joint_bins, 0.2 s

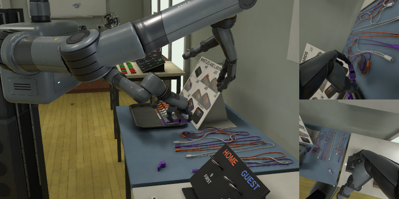R joints 80 49 -44 57 -88 107 -152, 589 -137 385, -62 24 -74, 78 15 -61, 96, tips 17 -13 122, 29 106 123, 6 107 125, -18 107 121. L joints 6 54 -40 124 -4 -85 54, 490 295 73, 2 42 -91, -99 -13 -8, 39, tips 16 -8 123, 27 -84 125, 6 -44 71, -13 -40 63. Torso joints 657. Base. Camera 597 -975 558, -18 94 -30, 98 18 -1

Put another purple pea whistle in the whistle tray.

128 128 128 128 128 128 128 255 128 128 128 128 128 128 128 128 128 128 128 128 95 141 177 134 171 171 138 97 128 128 128 128 128 128 128 128 128 128 128 128 128 128 128 128
